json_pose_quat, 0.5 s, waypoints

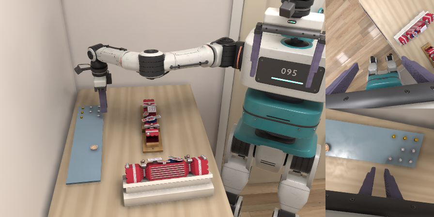R 211 -707 76, 0 0 -100, -85 -52 0, 26. L 372 -13 459, 0 0 -100, 0 -100 0, 128. Base. Camera 1179 25 856, -76 -35 -55, -42 91 0
{"right": {"position": [0.211, -0.707, 0.076], "rotation": [0.001, -0.873, 0.489, 0.001], "gripper": 0.026}, "left": {"position": [0.372, -0.013, 0.459], "rotation": [0.001, 1.000, 0.000, 0.000], "gripper": 0.128}, "base": [0.000, 0.000, 0.000]}

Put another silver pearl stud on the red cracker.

{"right": {"position": [0.199, -0.749, 0.056], "rotation": [-0.002, -0.875, 0.485, -0.002], "gripper": 0.025}, "left": {"position": [0.373, -0.013, 0.459], "rotation": [0.000, 1.000, 0.000, 0.000]}}
